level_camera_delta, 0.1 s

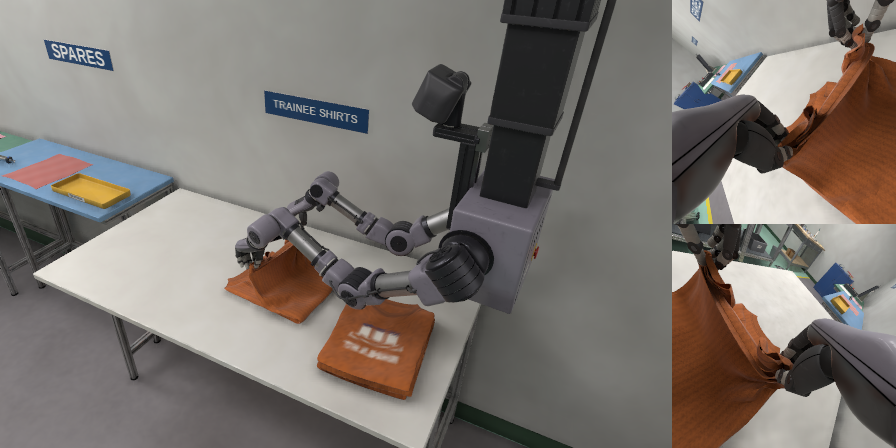R -125 943 1441, -1 100 1, -100 -1 8, 0, tips 15 44 122, 21 59 126, 5 60 125, -11 53 122, -30 55 109. L -242 943 1242, -2 100 1, 55 2 -83, 0, tips 15 -44 122, 21 -58 125, 5 -58 125, -11 -52 122, -29 -53 109. Base. Camera 1900, 1 53 85, 100 -2 0

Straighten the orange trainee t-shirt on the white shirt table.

R487519506500500501499t503523489i499482493m500491496r500500500l500500500 L488519506500500501500t503476488i499517493m500509496r500499500l500500500
